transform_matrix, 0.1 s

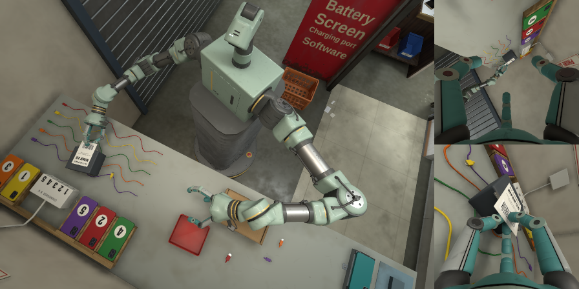R 670 -324 933, 81 52 -26, 58 -65 49, 7, tips 0 -10 147, 10 6 147, -11 6 147. L 477 249 1123, 47 -64 -61, 86 50 14, 96, tips 0 56 147, 48 -28 146, -48 -28 147. Base. Camera 458 301 1857, -24 -21 -95, -72 69 3
right matrix: -0.085 0.578 0.812 0.670 0.546 -0.655 0.523 -0.324 0.834 0.487 -0.260 0.933; gripper: 0.007; thumb: 0.000 -0.010 0.147; index: 0.010 0.006 0.147; middle: -0.011 0.006 0.147
left matrix: -0.213 0.858 0.467 0.477 0.585 0.495 -0.642 0.249 -0.782 0.137 -0.607 1.123; gripper: 0.096; thumb: 0.000 0.056 0.147; index: 0.048 -0.028 0.146; middle: -0.048 -0.028 0.147
base: 0.000 0.000 0.000

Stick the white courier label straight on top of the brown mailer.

right matrix: -0.084 0.578 0.812 0.670 0.545 -0.655 0.523 -0.324 0.834 0.487 -0.260 0.933; gripper: 0.000; thumb: 0.000 -0.005 0.147; index: 0.006 0.003 0.147; middle: -0.007 0.003 0.147
left matrix: -0.213 0.858 0.468 0.477 0.585 0.495 -0.642 0.249 -0.783 0.137 -0.607 1.123; gripper: 0.095
